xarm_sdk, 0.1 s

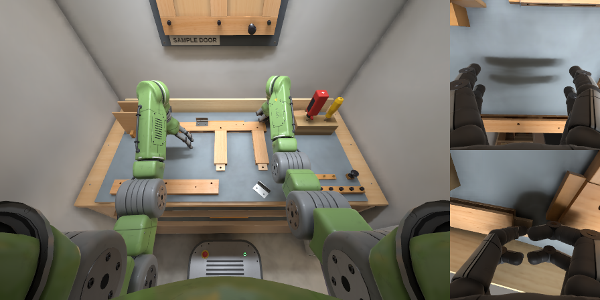R 726 -228 35, 33 -12 -94, -23 95 -20, 0, tips -1 -3 148, 18 11 108, -18 11 109, -18 -11 108. L 533 221 73, 0 0 -100, 0 -100 0, 126, tips 18 74 147, 18 -74 147, -18 -74 147, -18 74 147. Base. Head 0 56. Camera 105 1 657, 56 0 -83, 0 -100 0
right.set_servo_cartesian([725.6, -227.9, 34.9, -168.0, 16.5, -162.8])
right.set_gripper_position(0)
right.move_thumb(-0.5, -2.9, 147.6)
right.move_index(18.4, 11.4, 108.4)
right.move_middle(-18.4, 10.9, 108.6)
right.move_ring(-18.4, -11.0, 108.1)
left.set_servo_cartesian([532.9, 220.6, 73.5, 180.0, 0.0, 0.0])
left.set_gripper_position(850)
left.move_thumb(18.4, 74.0, 146.6)
left.move_index(18.4, -74.1, 146.5)
left.move_middle(-18.4, -74.1, 146.5)
left.move_ring(-18.4, 74.1, 146.5)
base.move(0.0, 0.0, 0.0)
head.move(-0.1, 56.0)

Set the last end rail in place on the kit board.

right.set_servo_cartesian([713.4, -229.8, 31.5, -168.2, 16.0, -163.0])
right.move_thumb(0.8, -4.9, 148.9)
right.move_index(18.4, 11.7, 108.7)
right.move_middle(-18.4, 10.5, 108.9)
right.move_ring(-18.4, -11.6, 108.8)
left.set_servo_cartesian([533.1, 220.2, 73.4, 180.0, 0.0, 0.0])
base.move(0.0, 0.1, 0.0)
